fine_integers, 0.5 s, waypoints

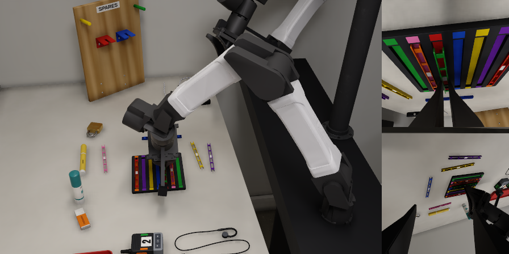R 238 -162 972, 49 43 -76, -17 90 40, 75. L 436 55 810, 2 -60 -80, 100 4 0, 8. Camera 416 927 1578, -5 -80 -59, -100 6 0
23831,-16188,97239,-777,25279,5924,7500,43640,5501,80972,18083,18839,-6054,767

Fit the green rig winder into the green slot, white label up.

23830,-16185,97241,-779,25279,5925,7500,42192,5080,82932,17229,17236,-4840,281
